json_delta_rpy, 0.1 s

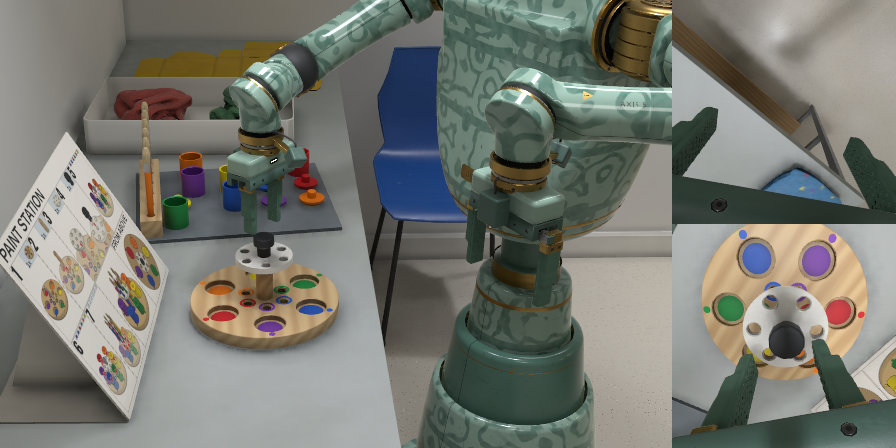R 491 -101 164, 1 1 -100, 93 38 1, 48. L 410 370 272, 1 0 -100, 0 100 0, 110. Base. Camera 1136 1109 843, -49 -75 -45, -84 54 1

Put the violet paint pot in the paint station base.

{"right": {"position": {"x": -4.0, "y": -21.1, "z": 4.9}, "rotation": {"roll": 0.0, "pitch": -0.1, "yaw": 0.5}, "grip": 0.48}}
